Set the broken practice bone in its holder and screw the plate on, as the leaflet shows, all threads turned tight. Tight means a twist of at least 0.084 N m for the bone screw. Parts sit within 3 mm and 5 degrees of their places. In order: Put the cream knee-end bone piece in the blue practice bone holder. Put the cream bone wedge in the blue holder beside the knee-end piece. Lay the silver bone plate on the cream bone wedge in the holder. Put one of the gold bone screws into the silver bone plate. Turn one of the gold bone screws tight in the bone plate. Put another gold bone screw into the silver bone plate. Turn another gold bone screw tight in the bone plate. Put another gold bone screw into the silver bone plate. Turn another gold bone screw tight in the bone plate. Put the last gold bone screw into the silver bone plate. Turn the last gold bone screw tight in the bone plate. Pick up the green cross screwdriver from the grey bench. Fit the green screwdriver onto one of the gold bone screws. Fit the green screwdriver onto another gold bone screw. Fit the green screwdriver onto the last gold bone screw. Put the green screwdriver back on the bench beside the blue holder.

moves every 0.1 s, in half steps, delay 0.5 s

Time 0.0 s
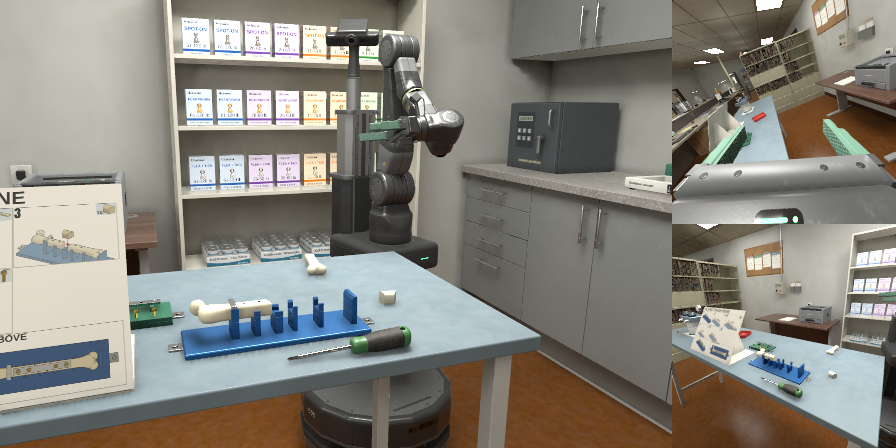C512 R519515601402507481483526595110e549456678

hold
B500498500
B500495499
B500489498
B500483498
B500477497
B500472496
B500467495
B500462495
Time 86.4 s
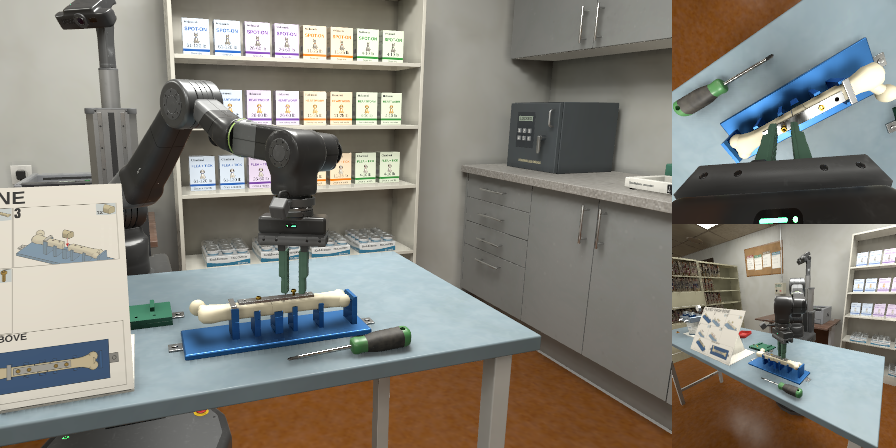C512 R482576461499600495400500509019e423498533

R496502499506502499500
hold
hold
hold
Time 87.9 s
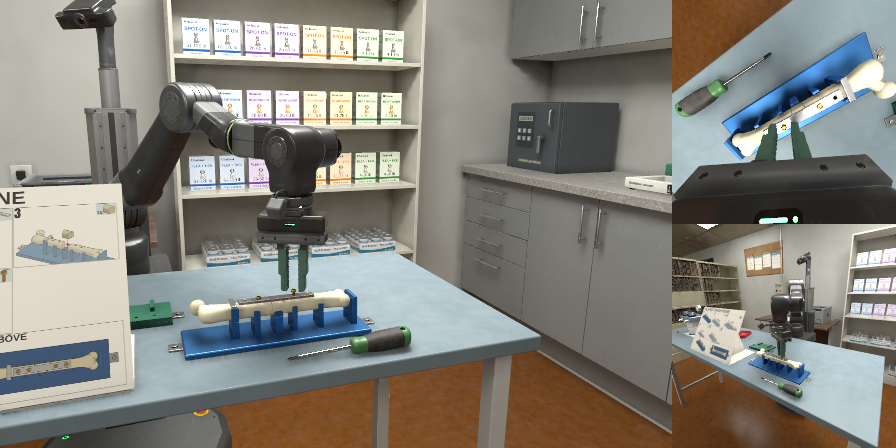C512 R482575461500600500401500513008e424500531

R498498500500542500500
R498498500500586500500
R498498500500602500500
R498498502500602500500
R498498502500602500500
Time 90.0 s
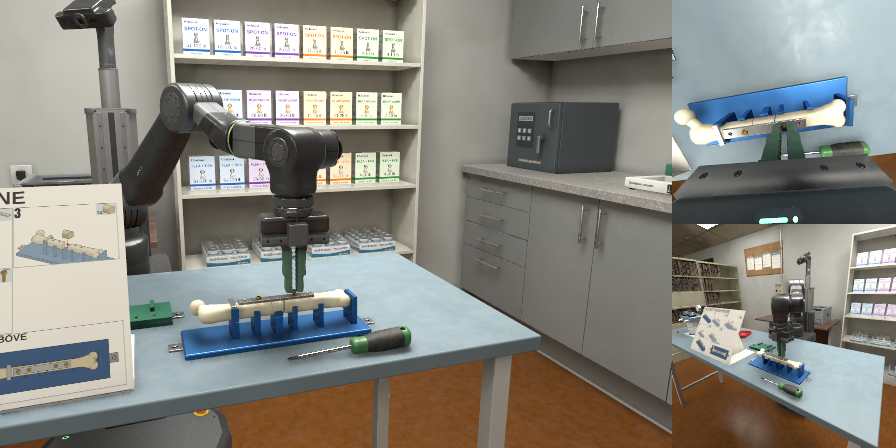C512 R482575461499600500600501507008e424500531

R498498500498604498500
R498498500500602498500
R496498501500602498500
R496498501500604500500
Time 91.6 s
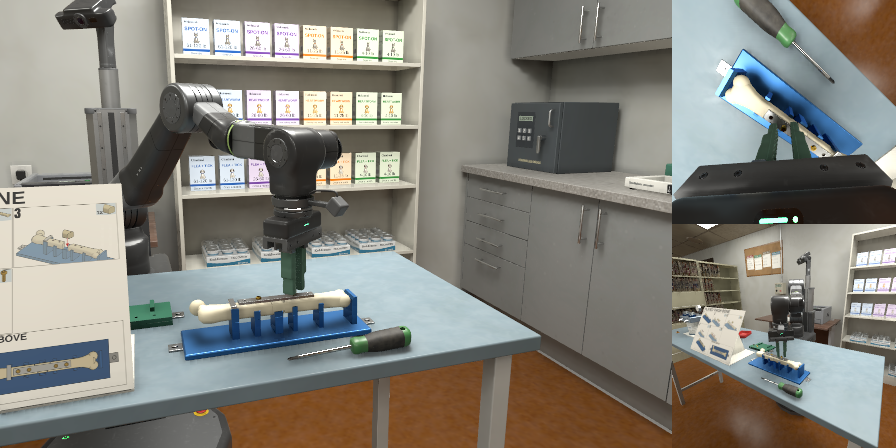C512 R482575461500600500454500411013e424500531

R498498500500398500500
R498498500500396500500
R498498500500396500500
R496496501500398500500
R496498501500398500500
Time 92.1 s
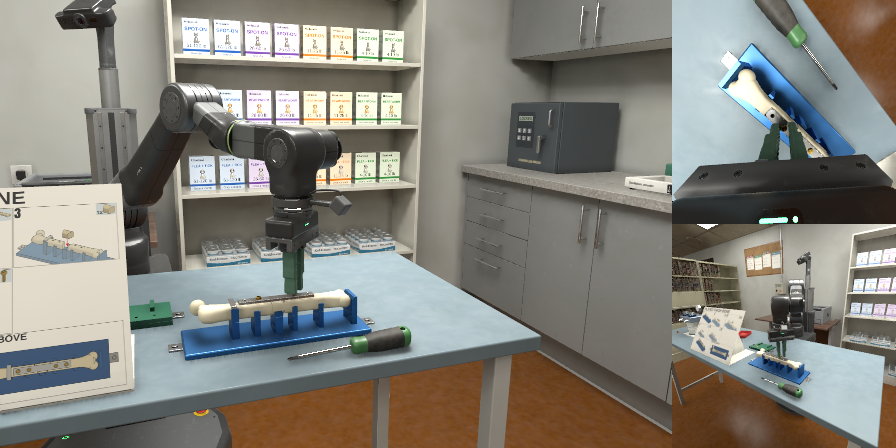C512 R482575461500600500484500401013e424500531

R498498502500398500500
R498498502500398500500
R498498500500396500500
R496498501500396500500
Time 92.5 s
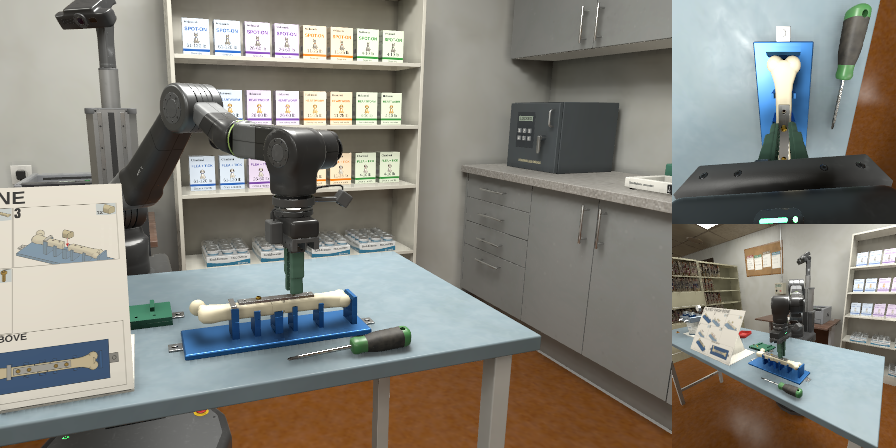C512 R482575461499600500558500418013e424500531

R496498501500398500500
R498498500500398500500
R498498500500396500500
R498498502500396500500
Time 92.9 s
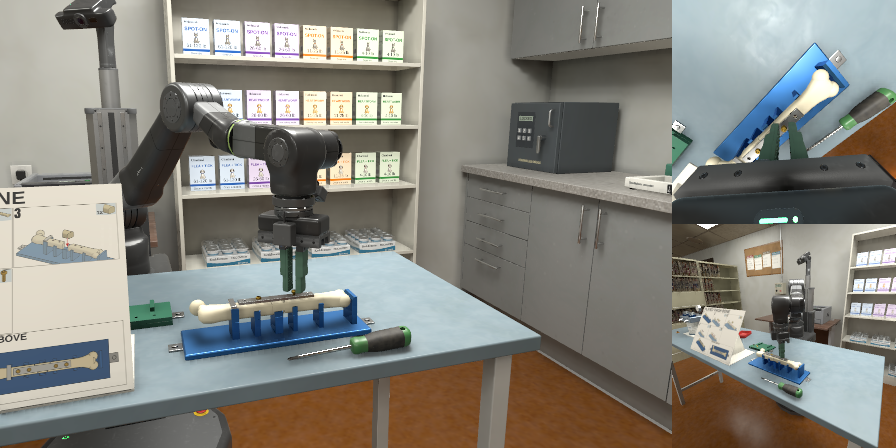C512 R482575461499600500596500473013e424499531

R497498503500398500500
R498498500500398500500
R498498500500398500500
R498498500500396502500
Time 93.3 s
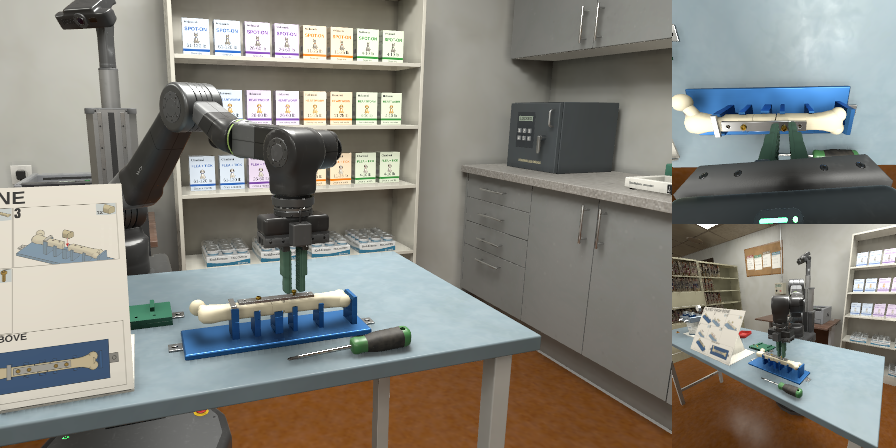C512 R482575461500600499582500557013e424499531

R497498503500396500500
R498498502500398500500
R496496501500398500500
R498498500500396500500
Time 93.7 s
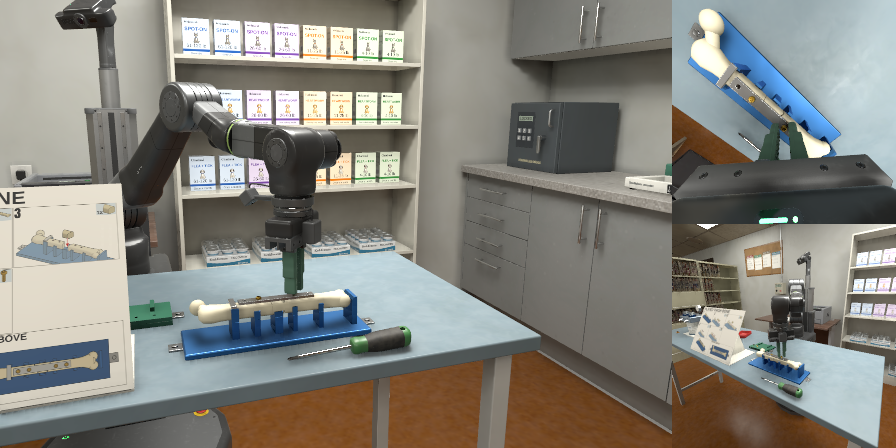C512 R482575461500600500518500598013e424499531

R498498500500396500500
R498498500500398500500
R496498501500398500500
R496498501500398500500
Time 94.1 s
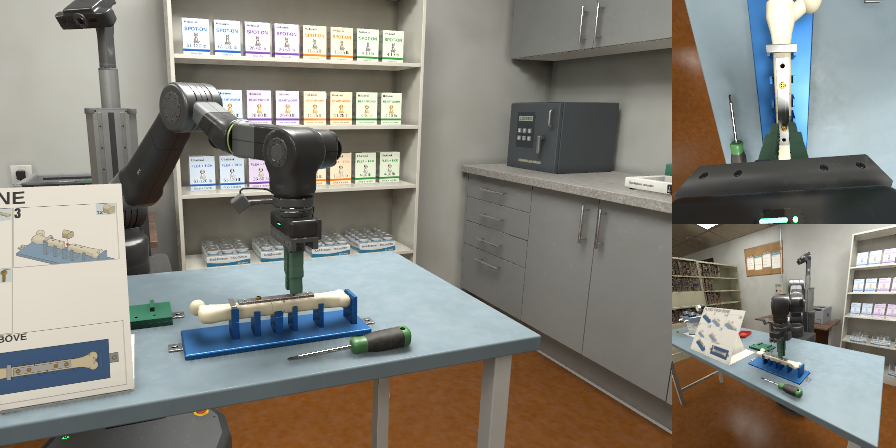C512 R482575461500600500452500588013e424499531

R498498502500396500500
R498498502500396500500
R498498500500404500500
R496498501500442498500
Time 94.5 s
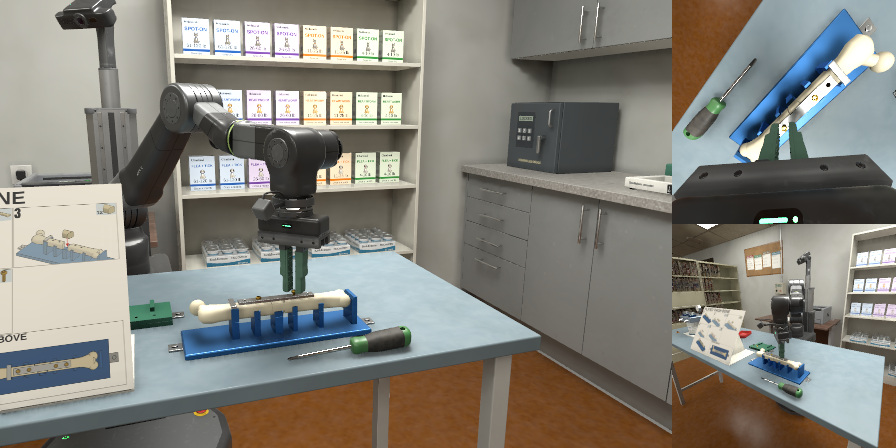C512 R482575461499600500404500528013e424500531

R496498501500480498500
hold
R498498500500500500487
hold
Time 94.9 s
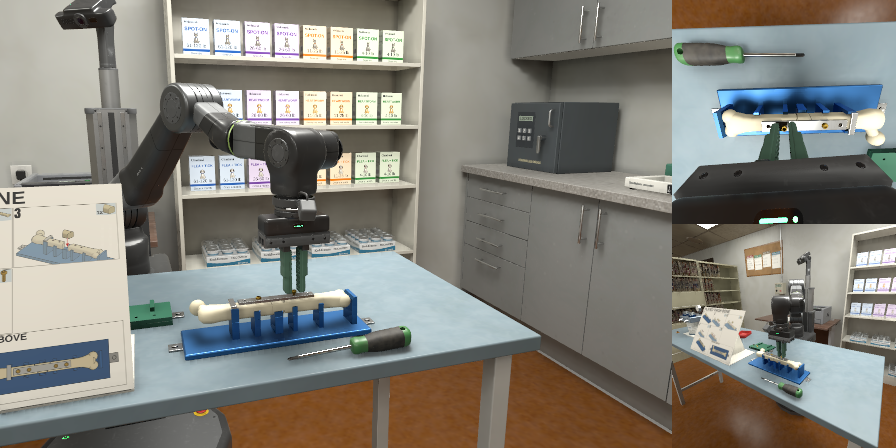C512 R482575461499600500416499446013e424500531

R498498502
hold
hold
hold
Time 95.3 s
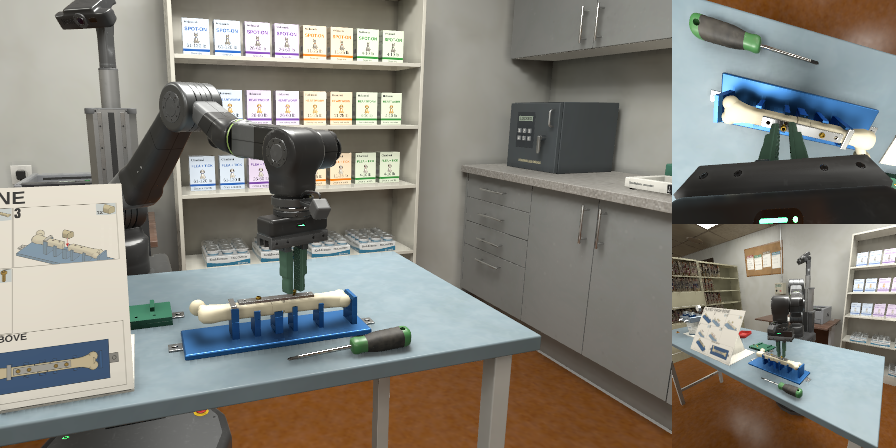C512 R482575461500600500421500438013e424499531

R498498502500544500500
R498498502500586500500
R498498502500602500500
R498498500500602498500
R498498500500602498500
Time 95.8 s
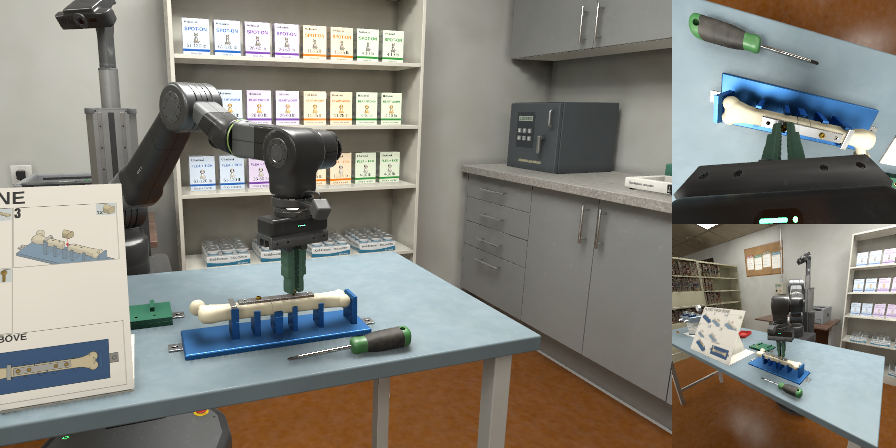C512 R482575461500600500421499438008e424499531

R498498500500604498500
R498498500500604500500
R498498500500602500500
R498498500500602498500
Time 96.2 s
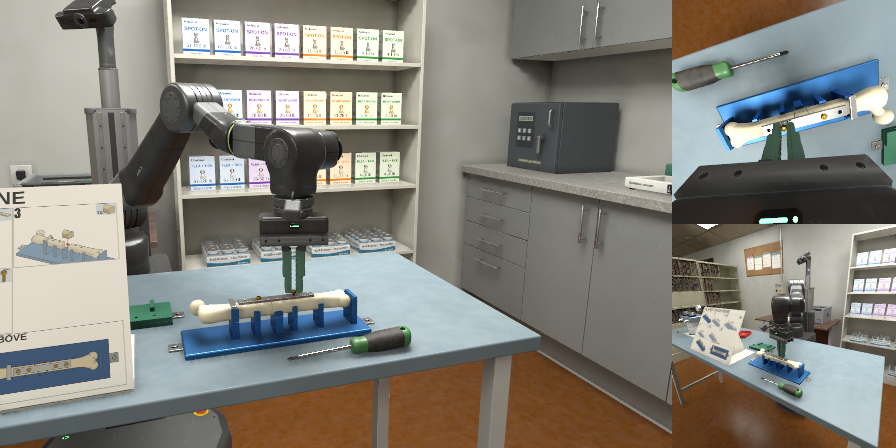C512 R482575461499600500400499495008e424500531

R498498502500604498500
R498498500500604498500
R498498500500602500500
R498498500500602500500
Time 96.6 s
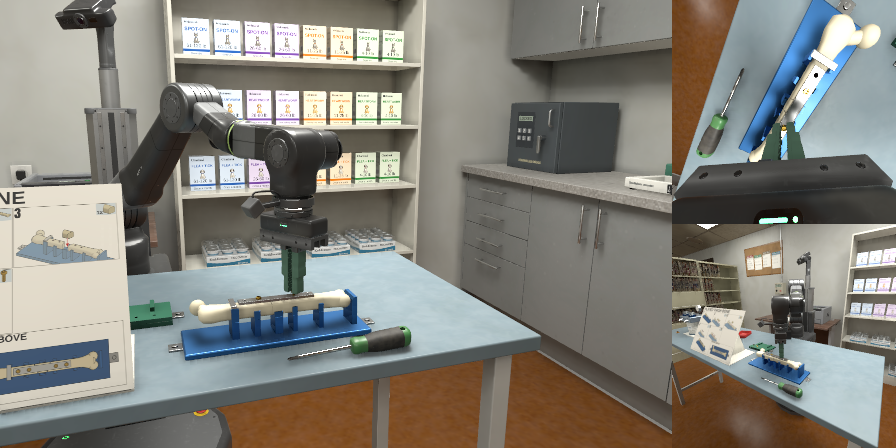C512 R482575461499600500432499574008e424500531

R498498500500604498500
R498498500500604498500
R498498500500602500500
R498498500500602500500
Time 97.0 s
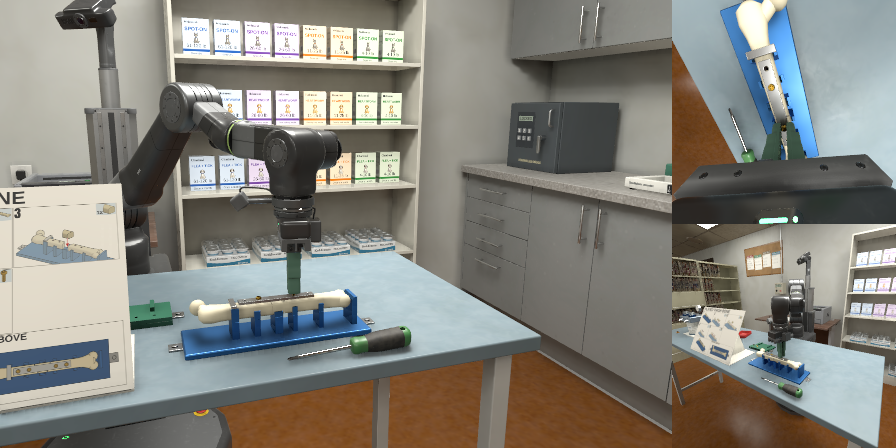C512 R482576461500600500494500600008e424499531

R498498500498604500500
R498498502498604500500
R498498502500602498500
R498498500500602498500
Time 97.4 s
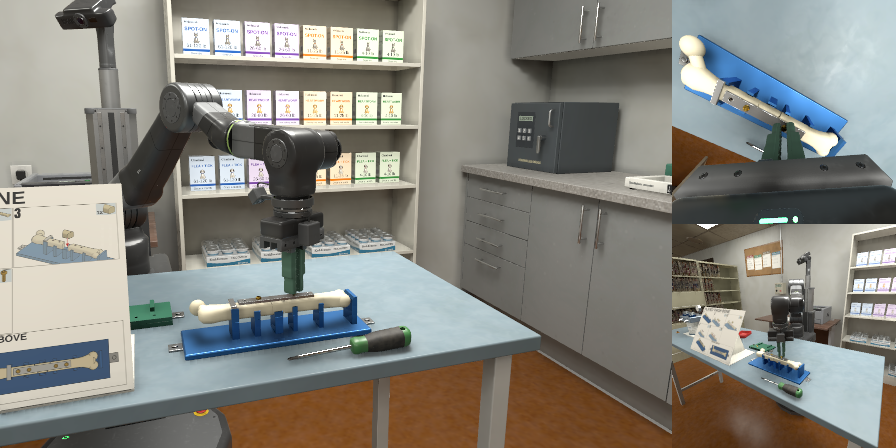C512 R482576461500600500573500568008e424500531

R498498500500602500500
R496498501500604500500
R496498501500604498500
R496498501500602498500
